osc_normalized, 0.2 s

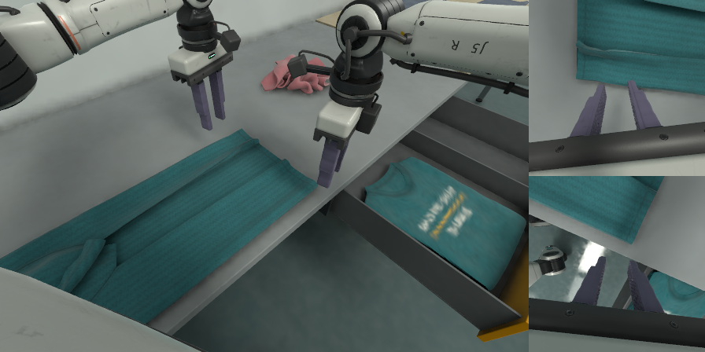R 501 24 250, 0 -1 -100, 98 -21 0, 38. L 572 310 254, -1 0 -100, -98 21 1, 37. Base. Head 20 49. Camera 143 27 621, 62 23 -75, 34 -94 0

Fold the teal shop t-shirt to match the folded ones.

[0.036, 0.152, -0.062, -0.001, -0.002, -0.147, 0.41, 0.114, -0.075, -0.075, 0.001, 0.000, -0.158, 0.42, 0.000, 0.000, 0.000, 0.000, 0.000]
